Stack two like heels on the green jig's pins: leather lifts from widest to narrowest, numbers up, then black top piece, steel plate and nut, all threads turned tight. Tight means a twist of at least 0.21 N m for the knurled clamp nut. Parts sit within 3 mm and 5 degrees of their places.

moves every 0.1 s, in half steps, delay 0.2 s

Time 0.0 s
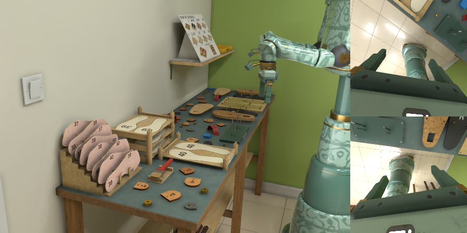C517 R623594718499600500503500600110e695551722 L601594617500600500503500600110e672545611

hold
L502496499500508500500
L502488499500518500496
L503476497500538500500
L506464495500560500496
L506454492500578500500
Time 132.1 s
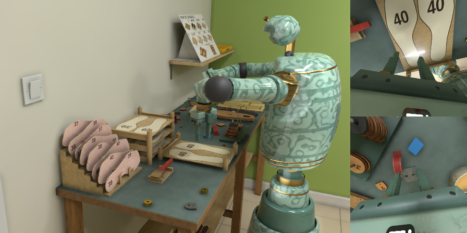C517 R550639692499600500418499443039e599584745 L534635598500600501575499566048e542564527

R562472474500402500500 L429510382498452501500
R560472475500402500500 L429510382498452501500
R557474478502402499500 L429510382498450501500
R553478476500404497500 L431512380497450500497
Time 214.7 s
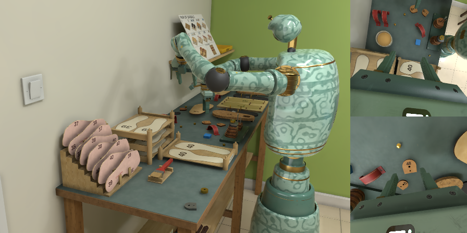C517 R548643734500600500486500599057e606579775 L520588659517590540592500461065e545566580

R504518502
R504536502500502500500
R504546502500504500500
R506550500500504500500
R504546502
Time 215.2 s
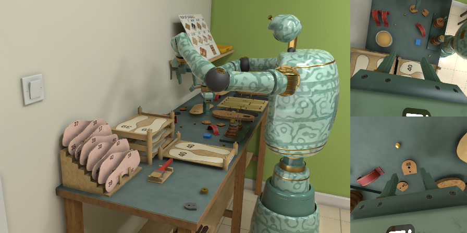C517 R548647734500600500486500599057e607582775 L520588659517590540592500461065e545566580

R503540500
R503530500
R503520500
R501514502501502502460
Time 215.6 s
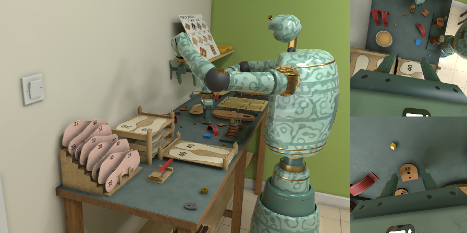C517 R549657734501600500488500599057e607587774 L519588659517590540592500461065e545566580

R500508500498502501460
R500502500498500501460
R502504499500500500490
R502502499500500500490
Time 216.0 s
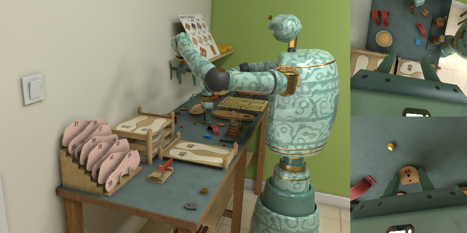C517 R549660734500600500488500599047e607589774 L520587659517590540592500461065e545566580

R502498499500500500490
R502490499
R502472499
R505456496500502500500
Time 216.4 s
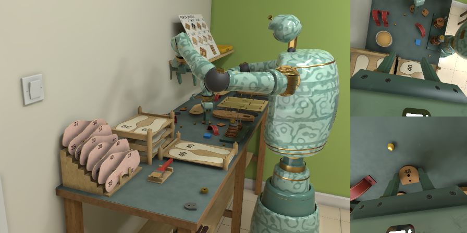C517 R549660734500600500488500599047e607589774 L519588659517590540592500461065e545566580

R518442487500506500500
R535434473500510500500
R555430459500516500500
R570434446499522498500
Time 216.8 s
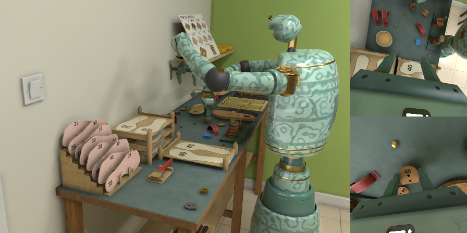C517 R551652733500600500490500600047e608584776 L519588659517590540592500461065e545566580

R580438433500530497500
R583444428500536497500
R583450425500538497500
R579458426499538498500
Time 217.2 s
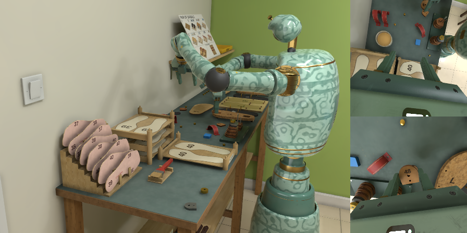C517 R564638723499600500506500600047e609573778 L520588659517590540592500461065e545566580

R567464436499532498500
R551472452499526498500
R529484473
R512494490499506498500
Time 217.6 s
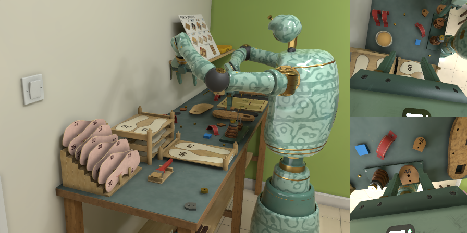C517 R579629708499600500531500595047e606562774 L520588659517590540592500461065e545566580

R503500497
R500500500
R502500499
R506502498
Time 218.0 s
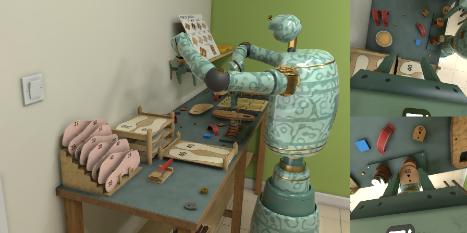C517 R583628705500600500537500593047e605559772 L519588659517590540592500461065e545566580

R513506494498500504500
R521510490498500507500
R525512489496498508500
R524514491497498505500
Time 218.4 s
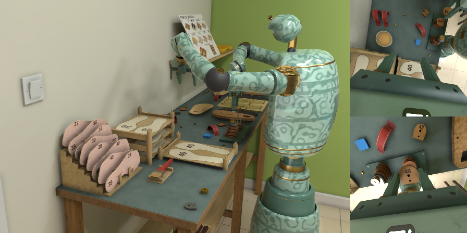C517 R584629704498600499537502593047e605559772 L519588659517590540592500461065e545566580

R518516493498500504500
R510516497
R504514499
R500514500
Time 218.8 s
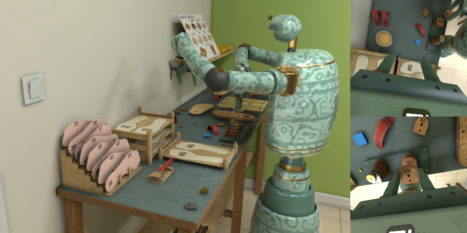C517 R588632702494600498537504593047e605561773 L520588659517590540592500461065e545566580

R500514500
R500514500
R502514499
hold
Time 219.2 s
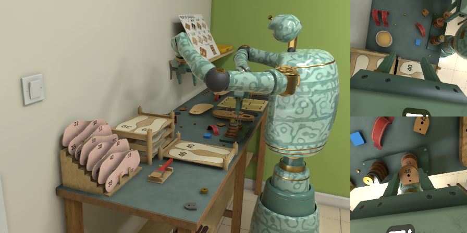C517 R588635702494600498537504593047e604563773 L519588659517590540592500461065e545566580

hold
hold
R504502502
R505508503
R504520502
